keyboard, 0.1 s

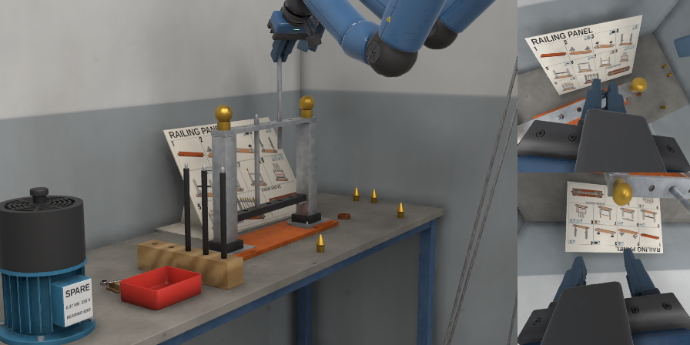R 128 11 2026, -35 92 15, -39 0 -92, 56. L 49 31 1879, -28 71 65, 92 0 39, 11. Base. Camera 483, 0 17 99, 100 1 0

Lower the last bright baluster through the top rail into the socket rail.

L> f23 x11
